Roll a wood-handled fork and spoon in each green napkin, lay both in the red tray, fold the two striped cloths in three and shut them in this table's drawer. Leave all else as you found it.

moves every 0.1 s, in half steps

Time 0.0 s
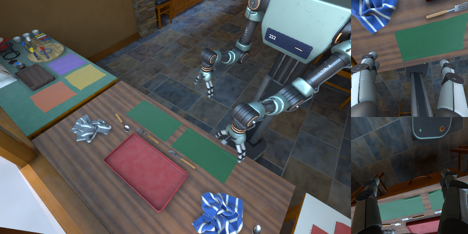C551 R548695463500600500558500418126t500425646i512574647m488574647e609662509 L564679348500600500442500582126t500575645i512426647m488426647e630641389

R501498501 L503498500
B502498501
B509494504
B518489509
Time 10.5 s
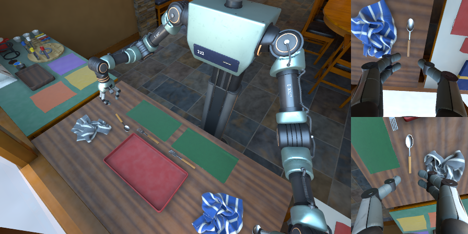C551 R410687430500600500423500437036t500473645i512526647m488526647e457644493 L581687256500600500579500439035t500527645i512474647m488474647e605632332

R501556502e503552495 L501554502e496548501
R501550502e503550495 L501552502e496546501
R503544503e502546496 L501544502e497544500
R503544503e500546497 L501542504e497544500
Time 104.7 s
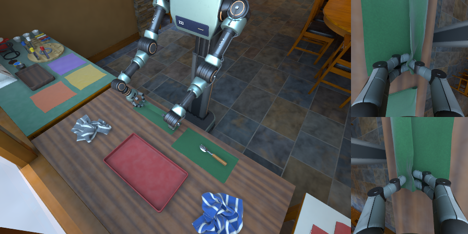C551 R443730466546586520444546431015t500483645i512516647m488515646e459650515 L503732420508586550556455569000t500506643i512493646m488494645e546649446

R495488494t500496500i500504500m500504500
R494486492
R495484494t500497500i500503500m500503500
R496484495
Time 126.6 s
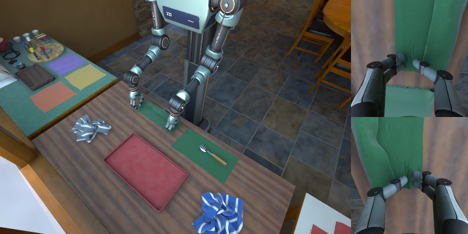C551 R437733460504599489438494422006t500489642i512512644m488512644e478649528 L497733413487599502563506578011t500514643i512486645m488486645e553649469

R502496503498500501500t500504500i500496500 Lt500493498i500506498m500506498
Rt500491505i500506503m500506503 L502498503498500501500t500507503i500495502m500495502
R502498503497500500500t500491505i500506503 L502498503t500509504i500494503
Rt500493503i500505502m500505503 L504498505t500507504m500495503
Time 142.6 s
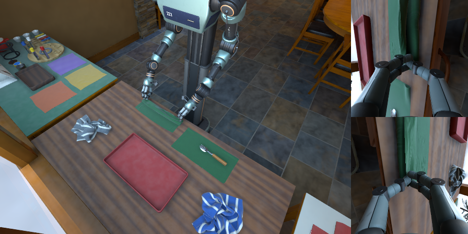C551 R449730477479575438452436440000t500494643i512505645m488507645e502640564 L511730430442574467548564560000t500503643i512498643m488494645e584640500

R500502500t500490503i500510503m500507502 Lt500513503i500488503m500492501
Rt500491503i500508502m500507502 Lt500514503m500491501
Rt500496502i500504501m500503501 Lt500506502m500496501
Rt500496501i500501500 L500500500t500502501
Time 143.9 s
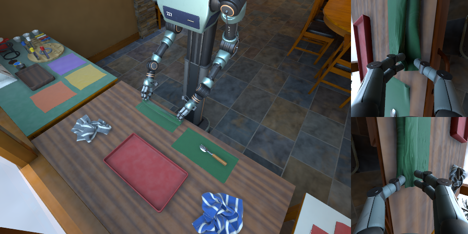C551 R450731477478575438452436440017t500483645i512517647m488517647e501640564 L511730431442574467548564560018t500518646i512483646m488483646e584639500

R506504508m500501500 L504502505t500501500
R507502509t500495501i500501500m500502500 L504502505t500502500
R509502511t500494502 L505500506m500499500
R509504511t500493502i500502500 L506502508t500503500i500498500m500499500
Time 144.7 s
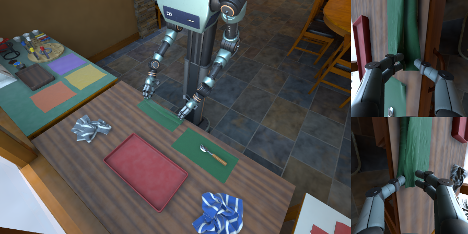C551 R452731481478575437452436440020t500482644i512520647m488520647e503638567 L513731433442574466548565560022t500518644i512480646m488480647e586638501

R513506513t500487503 L507502509t500507502
R511506511t500487503 L506500508t500508502
R511502511t500486503 L506498508503500498500t500508502
R510498513503498495500 L506494508505500496500t500509502
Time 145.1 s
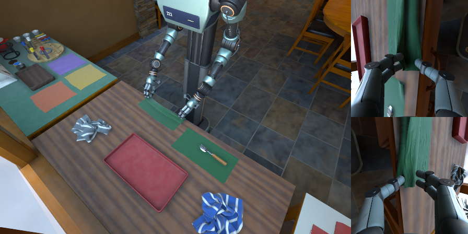C551 R454730483478575437452436440024t500480644i512521647m488521647e504637568 L515730435442575467548563560025t500521645i512480646m488479647e587637503

R509490511505498493500t500486504 L506488511505500496500t500508502
R507484509506500495500t500488503 L506482511505500496500
R506474508505500496500t500503500 L506476508505500496500t500501500m500501500
R506474508505500496500t500509498 L506476508505500496500t500493498i500503499m500504499
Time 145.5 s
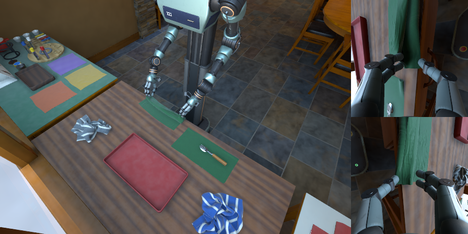C551 R456727485482578440450440437034t500470647i512521647m488521647e506635570 L516727437445578470550560562031t500527646i512480646m488480647e588636505

R504482505 L504484505503500498500t500488496i500506498m500507498
Rt500506499 Lt500497499i500501500m500501500
Lt500500501i500497501m500497501
Lt500503502m500495501
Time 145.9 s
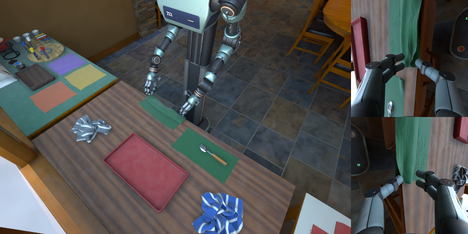C551 R456726486482579441450441437026t500478646i512521647m488521647e508634571 L517726437445578471551559563023t500522645i512481646m488481646e588635506

hold
hold
L499500498
hold
L499500498
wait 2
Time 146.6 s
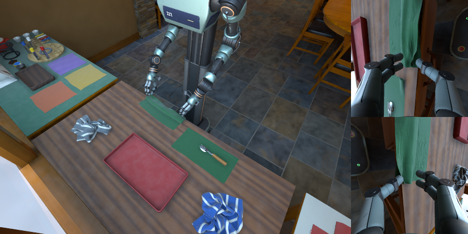C551 R456726486482579441450441437026t500478646i512521647m488521647e508634571 L516726437445578471550559563026t500522646i512479646m488479646e588635506

R498484497506500495500 L496484498508500497500
R496470495511500489500 L495470497515502493500
R493470491515500486500 L492468493518502491500
R491478489516498485500t500499500 L491478492519502488500
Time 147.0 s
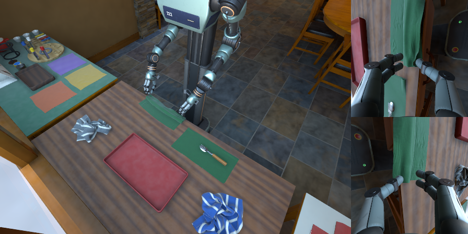C551 R456721485487583446446448433026t500478646i512521647m488521647e507634570 L516722437448582478553552567026t500522646i512479646m488479646e588635505

R488488484520500484500 L485488487520502484500
R482498481528500483500m500501500 L478496482522500480500t500501500i500499500m500499500
R479504473529502482500 L471502472524498476500
R475506469529502482500t500499500i500501500 L464506464525498473500
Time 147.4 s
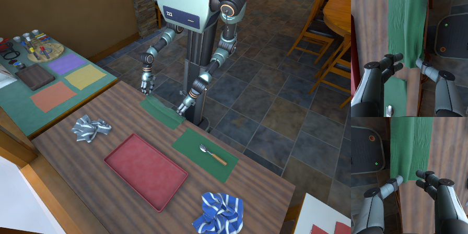C551 R453721482497592461441467426027t500477646i512521647m488522647e502640562 L512721434460591491559533574027t500523646i512479646m488478646e580641499

R470512462529502482500 L457512455525500473500t500501500i500499500m500499500
R467518457531500481500m500501500 L453518450524500476500t500501500i500499500m500499500
R464526454531500481500 L448526444524500476500
R464528454528500483500 L450528445521500476500
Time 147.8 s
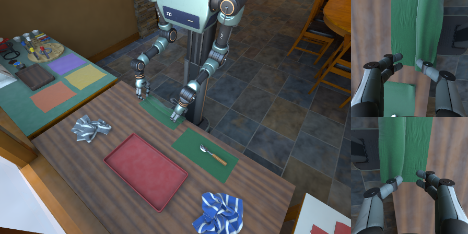C551 R446725474510598482438491422029t500476646i512522647m488522647e489648545 L503725424477597507562509578029t500524646i512478646m488478647e564649480

R477518470518500491500 L466518463513500485500
R491506489 L487506487
hold
hold
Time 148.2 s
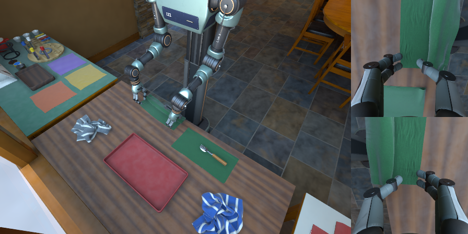C551 R443727470514599490438501422029t500476646i512522647m488523647e483650537 L498727419484598513563500578030t500524646i512477646m488477647e557650471

L502496503500500500500
hold
R498500497 L498500497
hold
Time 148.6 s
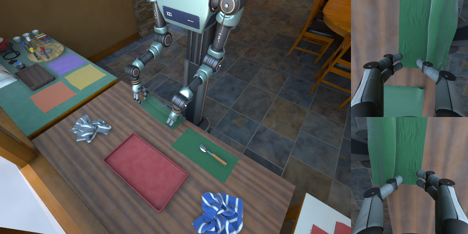C551 R444727470514599489438500422029t500476646i512522647m488523647e482650537 L499727419484598513563500578030t500524646i512477646m488477647e557650471

hold
hold
R506508508500500503500 L506506508497500500500
R509516511499500506500 L507516509494500502500
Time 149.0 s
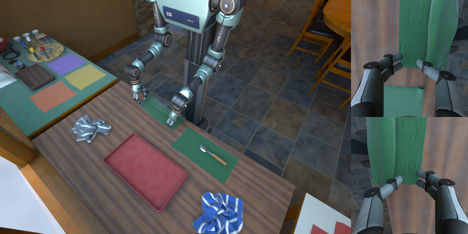C551 R443727470513599489438500422029t500476646i512522647m488523647e483649537 L499727419484598513563500578030t500524646i512477646m488477647e557650471

R509518511499500506500 L507520509494500502500
R506514508498500507500 L505516506494498502500
R504512505 L504510505
R502510503 L502508503
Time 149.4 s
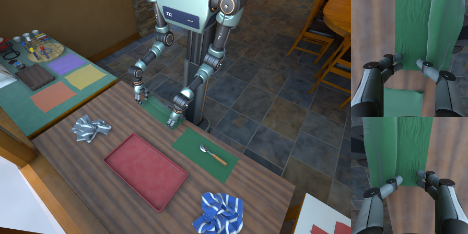C551 R445731472509599488438497422029t500476646i512522647m488523647e485649539 L500731421483598509562504578030t500524646i512477646m488477647e558649474

R501506502 L500506500
R501506502 L500506500
R501504502 L501504502
R501504502 L501502502
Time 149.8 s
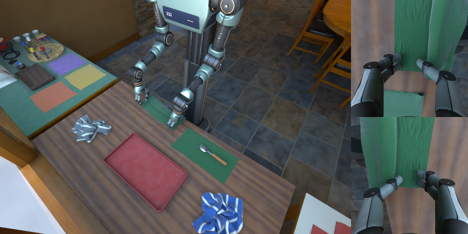C551 R445733472509599488438497422029t500476646i512522647m488522647e485649538 L500733421483598509562504578030t500524646i512477646m488477647e558650473

R501502502
Rm500501500 L501502502
R500504500
R500504500501500502500t500499500 L500502500499500498500m500499500
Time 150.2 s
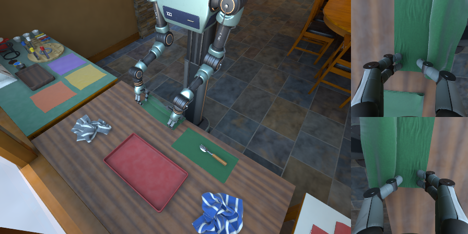C551 R445733472509599488438496422029t500476646i512522647m488522647e485649538 L500733421483598509562504578030t500524646i512477646m488477646e558649473

R499502498m500501500
R498502497 L499502498
R496502495 L498502497
R495502494m500501500 L496502495499500498500m500499501
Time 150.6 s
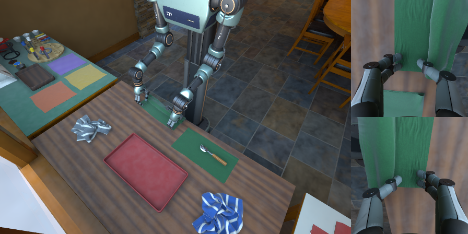C551 R444733471508599489438497422030t500475646i512522647m488523646e485649537 L499733420483598509562504578030t500525646i512477646m488477646e557649473

R494502492m500501500 L495502494
R494502492501500502500t500501500 L495502494
R493502491 L495502494
R491502489 L494502492497500500500
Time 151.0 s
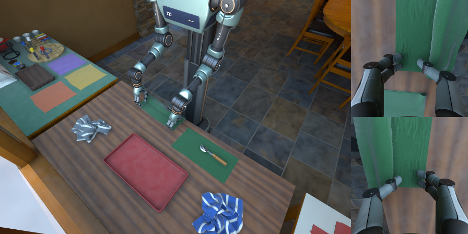C551 R443733470508599490438497422031t500475646i512522647m488523646e483649535 L499733420484598508562503578030t500525646i512477646m488478646e556649472

R490502487t500502499 L494502489m500497501
R490502487 L493502491499500498500t500499500
R489502486t500502500 L493502491
R487502487 L491502489t500498500
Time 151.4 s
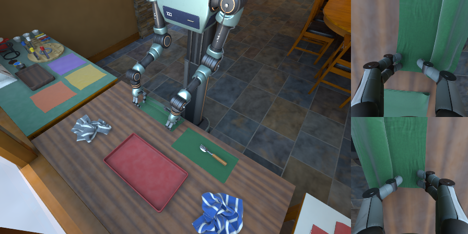C551 R441733467508599490438497422029t500476645i512522647m488523646e481650533 L497733417485599507562504578030t500525646i512477646m488478647e554649470

R488502484501500502500 L493502488m500497501
R486502483 L493502488499500498500
R486502483m500501501 L492502486t500499499
R484502482 L489502486
